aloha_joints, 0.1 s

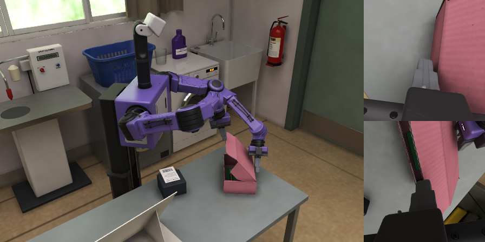R joints 113 21 74 112 -62 -88 21, 437 6 1052, 26 2 -97, 96 8 26, 0. L joints 82 18 68 59 -35 -52 -52, 611 20 865, 5 -57 -82, -100 -9 0, 0. Torso joints 810. Base. Camera 533 -1328 1889, -20 85 -49, 98 21 -3
[1.429, 0.323, 1.189, 1.023, -0.614, -0.909, -0.904, 0.00, 1.976, 0.359, 1.289, 1.951, -1.082, -1.530, 0.363, 0.00, 0.810, 0.000, 0.000, 0.000]

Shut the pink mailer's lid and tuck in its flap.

[1.426, 0.324, 1.189, 1.026, -0.619, -0.898, -0.909, 0.00, 1.954, 0.382, 1.281, 1.962, -1.116, -1.515, 0.327, 0.00, 0.810, 0.000, 0.000, 0.000]
